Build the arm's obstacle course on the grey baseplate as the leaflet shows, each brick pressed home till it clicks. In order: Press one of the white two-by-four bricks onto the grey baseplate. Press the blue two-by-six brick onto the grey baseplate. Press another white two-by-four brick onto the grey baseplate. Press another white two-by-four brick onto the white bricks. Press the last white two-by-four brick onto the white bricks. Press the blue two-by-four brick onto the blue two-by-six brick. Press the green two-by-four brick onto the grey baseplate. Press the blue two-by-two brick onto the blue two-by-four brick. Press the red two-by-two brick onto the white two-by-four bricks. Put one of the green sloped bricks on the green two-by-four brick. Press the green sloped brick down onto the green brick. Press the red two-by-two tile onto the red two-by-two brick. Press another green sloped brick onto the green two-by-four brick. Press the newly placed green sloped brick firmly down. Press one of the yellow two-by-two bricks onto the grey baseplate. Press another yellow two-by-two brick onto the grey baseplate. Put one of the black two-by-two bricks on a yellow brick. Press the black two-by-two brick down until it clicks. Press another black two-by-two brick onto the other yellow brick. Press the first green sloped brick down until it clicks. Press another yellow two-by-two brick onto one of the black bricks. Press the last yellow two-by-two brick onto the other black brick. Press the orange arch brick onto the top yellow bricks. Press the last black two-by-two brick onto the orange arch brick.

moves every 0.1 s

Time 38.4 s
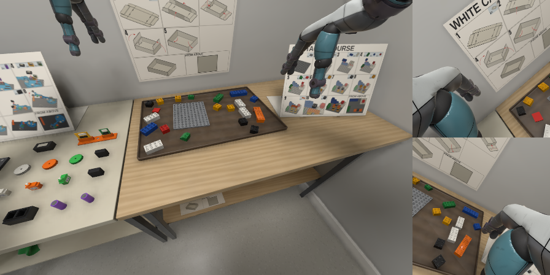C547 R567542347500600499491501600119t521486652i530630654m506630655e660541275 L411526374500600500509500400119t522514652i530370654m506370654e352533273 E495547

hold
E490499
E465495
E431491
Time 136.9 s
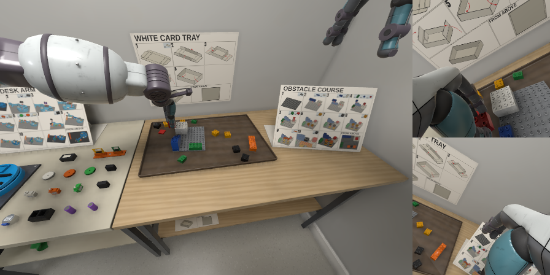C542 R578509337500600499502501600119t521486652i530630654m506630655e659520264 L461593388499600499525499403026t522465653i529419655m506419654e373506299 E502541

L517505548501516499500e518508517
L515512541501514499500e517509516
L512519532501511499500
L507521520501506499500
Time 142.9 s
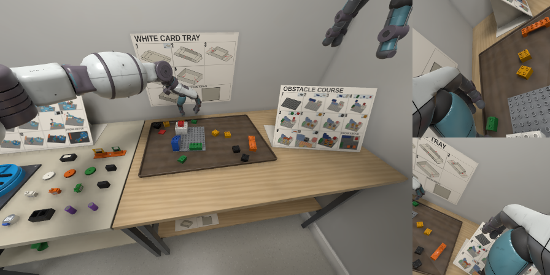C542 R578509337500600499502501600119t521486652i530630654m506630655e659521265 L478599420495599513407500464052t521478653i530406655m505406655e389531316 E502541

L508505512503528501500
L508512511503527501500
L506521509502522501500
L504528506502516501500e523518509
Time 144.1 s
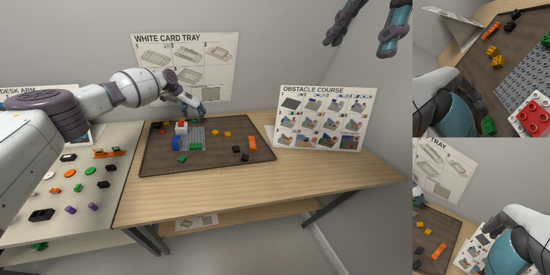C542 R578509337500600499502501600119t521486652i530630654m506630655e659521264 L482614425502598519401500510052t521478653i530406655m505406655e405547323 E502541

L500515500t500495500m500505500
L500511500t500496500i500506500m500505500
L500507500t500496500i500506500m500505500
L500503500i500506500m500505500
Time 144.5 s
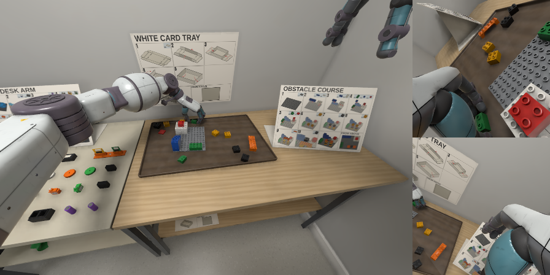C542 R578509337500600499502501600119t521486652i530630654m506630655e660521264 L482619425502598519401500510040t522473653i530413655m506412655e406549323 E502541

Lt500496500i500506500m500505500
Lt500496500i500506500m500505500
Lt500496500i500506500m500505500
Lt500501500i500501500m500505500
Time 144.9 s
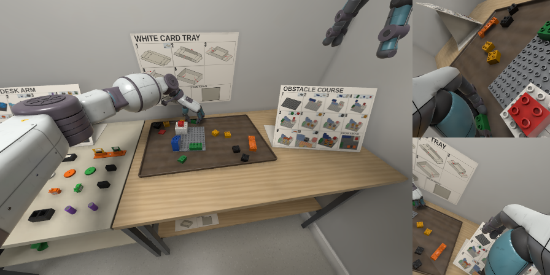C542 R578509337500600499502501600119t521486652i530630654m506630655e660521264 L482619425502598519401500510029t522469653i530420655m506418655e406550323 E502541

Lt500495499i500504499m500501499
L500499500t501484496i500510497m500504498
L500492500t502474493i500516495m501506497
L500483498t502473492i500517494m501508497
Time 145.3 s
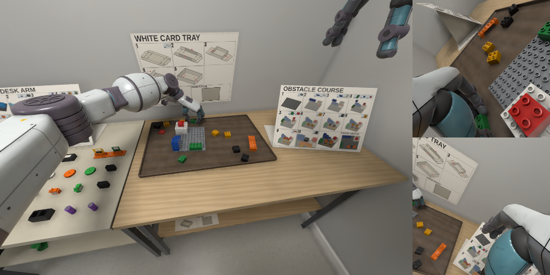C542 R578509337500600499502501600119t521486652i530630654m506630655e660521264 L482619425502598519401500510027t522468653i530421655m505419654e406549323 E502541

L502472491500499500500t502474492i499519493m501510496e486482495
L504467481500498500500e478477493
L506469468500496500500e466477485
L508478456500495500500t502474492m500509497e462481483
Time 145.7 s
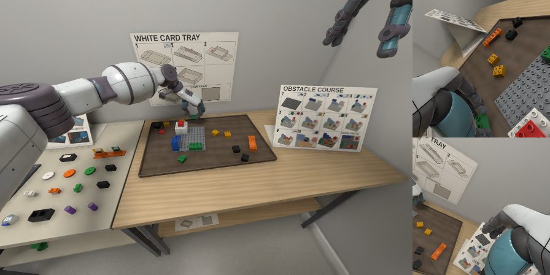C542 R578509337500600499502501600119t521486652i530630654m506630655e659521264 L483605417500598520400499507026t522467653i529422655m506420654e396540320 E502541

L509489448499495499500e461485480
L510496446499494499500e464487479
L510499446499494499500e469486480
L511500445499494499500e473486481
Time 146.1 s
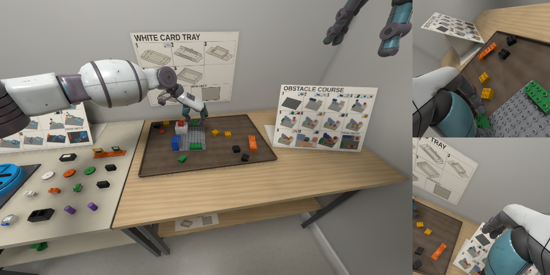C542 R578509337500600499502501600119t521486652i530630654m506630655e660520264 L487602398499598520400499499026t522467653i529422655m505420654e381533311 E502541

L510502446499494499500e476487482
L510504448499495499500e481489485
L508508456499495500500e487491489
L507512465499496500500e492495493
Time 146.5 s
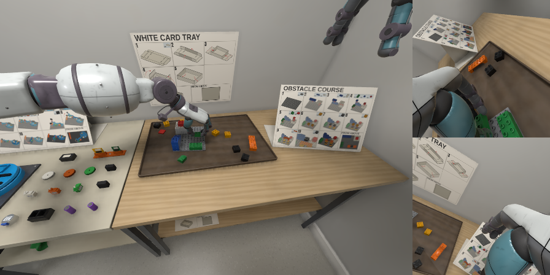C542 R578509337500600499502501600119t521486652i530630654m506630655e659520265 L492603374497598520401499489026t522467653i529422655m505420654e373527304 E502541

L504514479
L502515491
L501509498
hold
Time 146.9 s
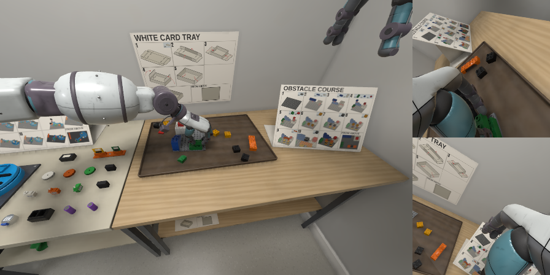C542 R578509337500600499502501600119t521486652i530630654m506630655e659520264 L493609368497598519401500488026t522467653i529422655m505420654e372528303 E502541

L500500500
hold
L500501500
L501503500500501498500
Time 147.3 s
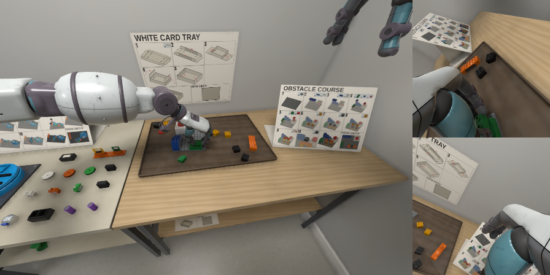C542 R578509337500600499502501600119t521486652i530630654m506630655e659520265 L493609368497598519401500488026t522467653i529422655m505420654e372529304 E502541

L501506500500502497500
L500507500500502498500
L500506500
L500504501
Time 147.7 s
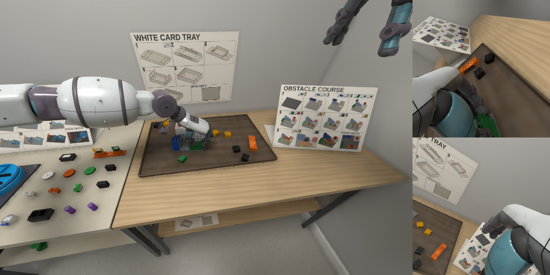C542 R578509337500600499502501600119t521486652i530630654m506630655e659520264 L494611368501598519401503490026t522467653i529422655m505420654e371531303 E502541

L500503502
hold
L498503501
L498503499
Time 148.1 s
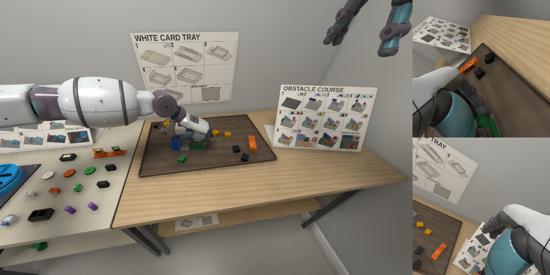C542 R578509337500600499502501600119t521486652i530630654m506630655e659520265 L493611368501598519401502490025t522467653i529422655m505420654e371532303 E502541

L498504498
L499504497
L500504498
L502504499
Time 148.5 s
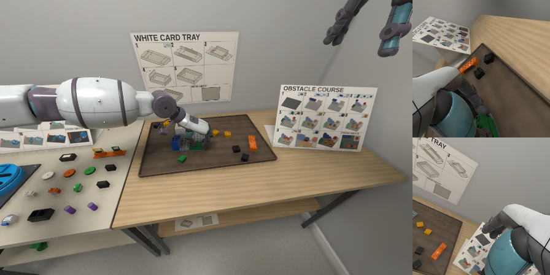C542 R578509337500600499502501600119t521486652i530630654m506630655e659520265 L493611367501598519401503490025t521467653i529422655m505420654e371532303 E502541

L502504500
L502504501
L501505502e501499501
L500508502
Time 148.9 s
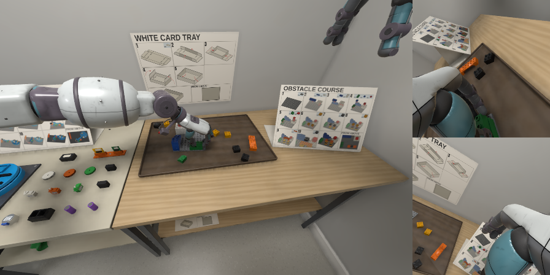C542 R578509337500600499502501600119t521486652i530630654m506630655e659520265 L494611368500598519401502490026t521467653i529422655m505420654e372531304 E502541

L499511501
L499513500
L499515501
L499516501
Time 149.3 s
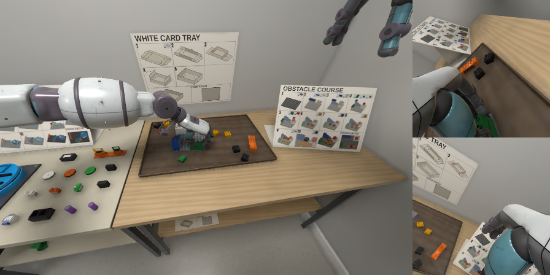C542 R578509337500600499502501600119t521486652i530630654m506630655e659521265 L494611368501598520401503490025t521467653i529422654m505420654e372532304 E502541

hold
L498511501
L498508501
L499507501
hold
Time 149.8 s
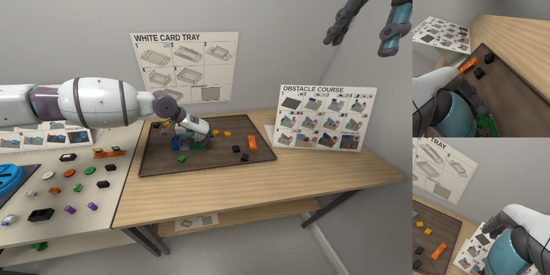C542 R578509337500600499502501600119t521486652i530630654m506630655e659520265 L494611368501598519401503490025t521467653i529422654m505420654e371532304 E502541

hold
L499502500
L500498500500500500500
L500498501499500498500
L499498501499500497500
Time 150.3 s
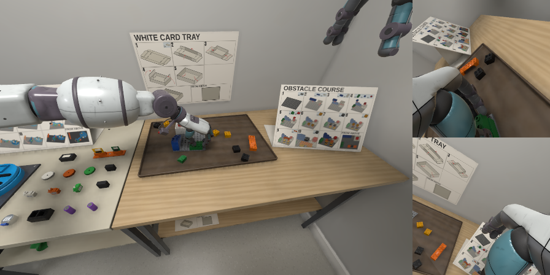C542 R578509337500600499502501600119t521486652i530630654m506630655e659520264 L494611367501598519401503490026t521467653i529422654m505420654e371532303 E502541

L498501500e498500498
L499502500
L501503501
L501503502
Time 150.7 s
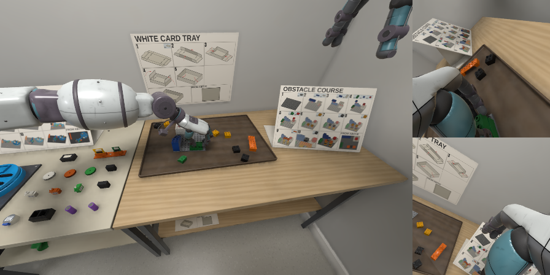C542 R578510337500600499502501600119t521486652i530630654m506630655e660521265 L494612368503598518401505490026t521467653i529422654m505420654e371533303 E502541

L499502502
L498503500
L498503498
L498503498
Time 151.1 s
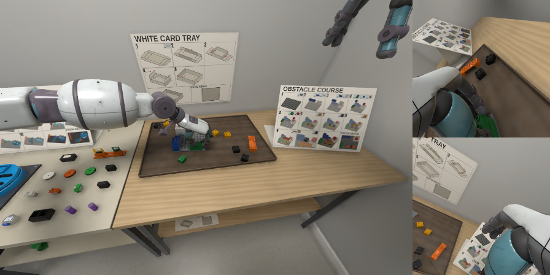C542 R578509337500600499502501600119t521486652i530630654m506630655e659521264 L493612368503598519401505490026t521467653i529422654m505420654e370533303 E502541

L499503498
L500503498
L501503499
L502502500
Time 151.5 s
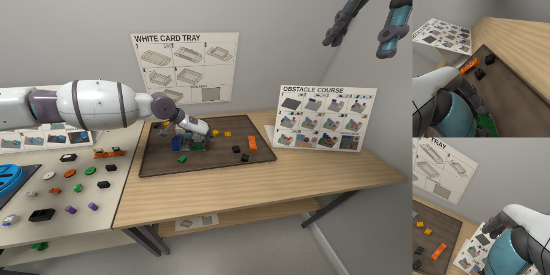C542 R578509337500600499502501600119t521486652i530630654m506630655e660521264 L493612367503598519401505490026t521467653i529422654m505420654e370533303 E502541

L502502501
L502503502
L500506502
L499509501
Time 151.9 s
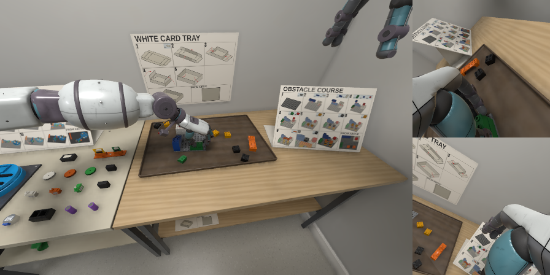C542 R578509337500600499502501600119t521486652i530630654m506630655e660521265 L494612368503598519401505490026t522467653i529422654m505420654e371533303 E502541

L498512500
L499514501
L499515501
L499514501
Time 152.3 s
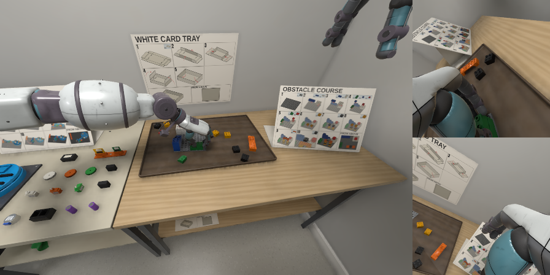C542 R578509337500600499502501600119t521486652i530630654m506630655e660521265 L494612368502598519401504490025t521467653i529422654m505420654e371534304 E502541

L498510501
L498507501
L499506501
L499506501499500499500
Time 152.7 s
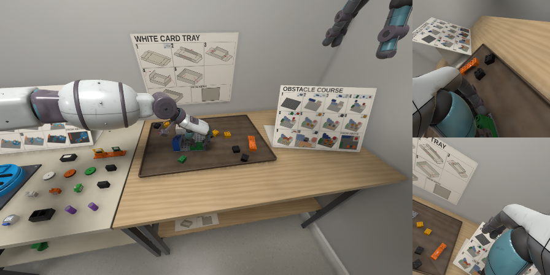C542 R578509337500600499502501600119t521486652i530630654m506630655e659521265 L494612368502598519401504490026t522467653i529422654m505420654e371533303 E502541

hold
hold
L499502501e500497500
L500498500500500500500e500495500
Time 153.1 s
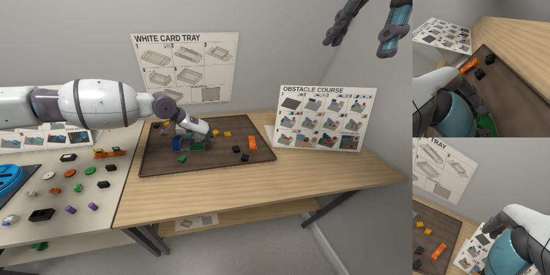C542 R578509337500600499502501600119t521486652i530630654m506630655e659521265 L494612368503598518401504490026t522467653i529422654m505420654e371533303 E502541

L501497501499500500500
L502497502497500499500
L501500501
L500503501
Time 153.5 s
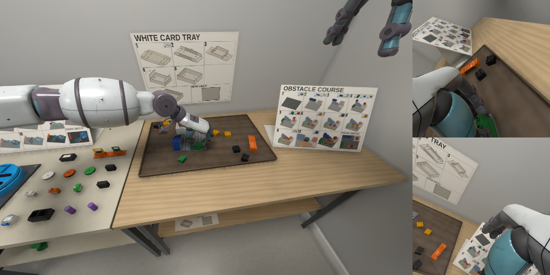C542 R578509337500600499502501600119t521486652i530630654m506630655e659520265 L494611368503599516401505490026t522467653i529422654m505420654e371533303 E502541

L501503502
L501502503
L500502501
L498502500
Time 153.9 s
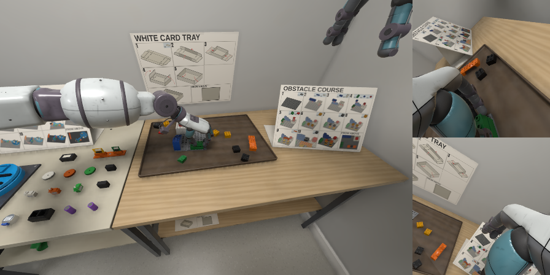C542 R578509337500600499502501600119t521486652i530630654m506630655e659520265 L494611369503599516401505490026t522467653i529422654m505420654e372533304 E502541

L497502498
L498503497
L500503497
L501502497
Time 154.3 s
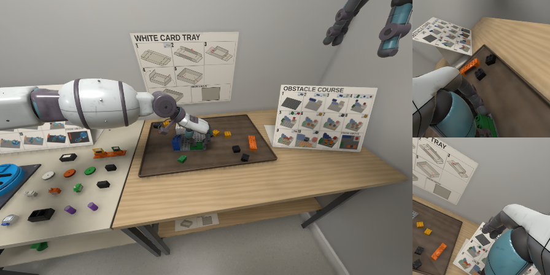C542 R578509337500600499502501600119t521486652i530630654m506630655e659520265 L494611368503599516401505490026t521467653i529422654m505420654e371533303 E502541

L502503498
L503503500
L503503502
L502504503
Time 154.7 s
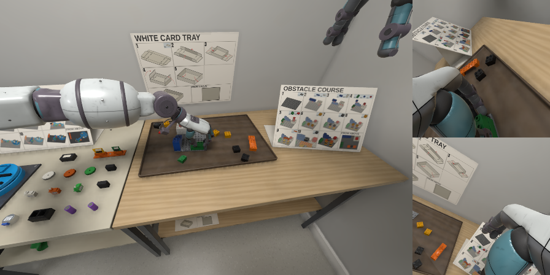C542 R578509337500600499502501600119t521486652i530630654m506630655e659520265 L495612368503599516401505490026t522467653i529422654m505420654e372533304 E502541

L500507502
L498510501
L498513501
L498515501
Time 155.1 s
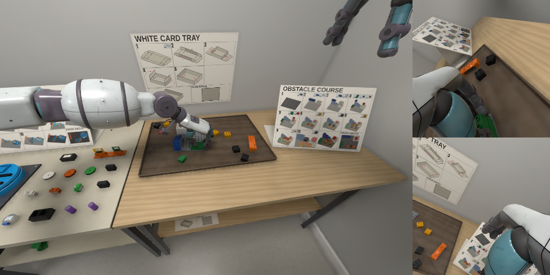C542 R578509337500600499502501600119t521486652i530630654m506630655e659521265 L495612369503599517401505489025t522467652i529422654m505420654e372534304 E502541

hold
hold
L499511501e500502500
L499507501
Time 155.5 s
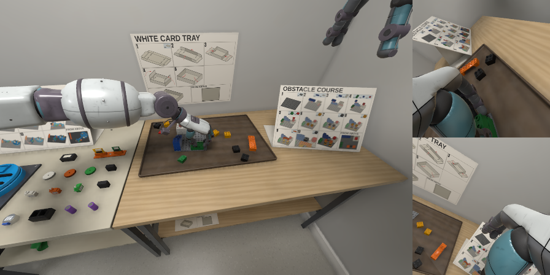C542 R578509337500600499502501600119t521486652i530630654m506630655e659521265 L495612368502599517401504489025t522467652i529422654m505420654e372533304 E502541

hold
hold
hold
L500502501
L501498501500500500500
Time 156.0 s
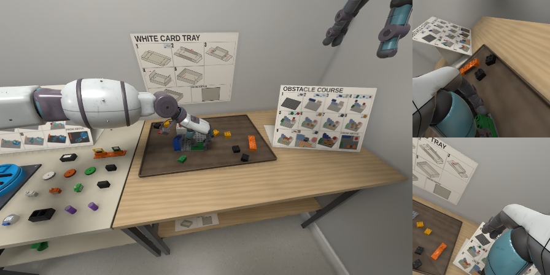C542 R578509337500600499502501600119t521486652i530630654m506630655e659521265 L495612368503599516401504490025t522467652i529422654m505420654e372533304 E502541

L501497501499500500500
L501498501498500499500
L501500501
L501503500
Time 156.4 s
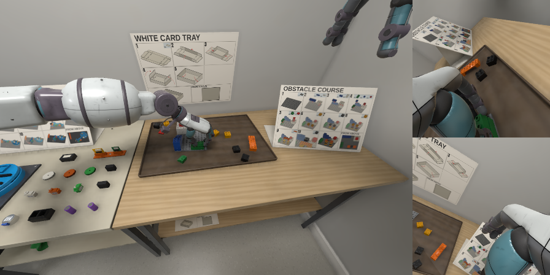C542 R578509337500600499502501600119t521486652i530630654m506630655e659521264 L495611368503599515401505489026t522467653i529422654m505420654e372533304 E502541

L501503502
L501503503
L499503502
L497503500
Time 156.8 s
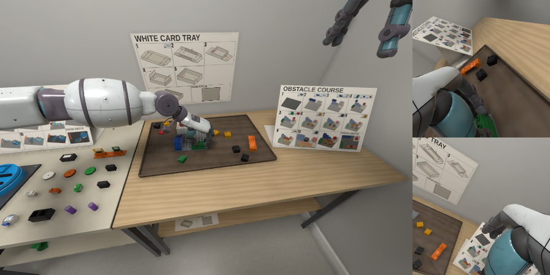C542 R578509337500600499502501600119t521486652i530630654m506630655e659521265 L496612369503599515401505489025t522467653i529422654m505420654e373534305 E502541

L496503498
L497503496
L499503496
L501503497
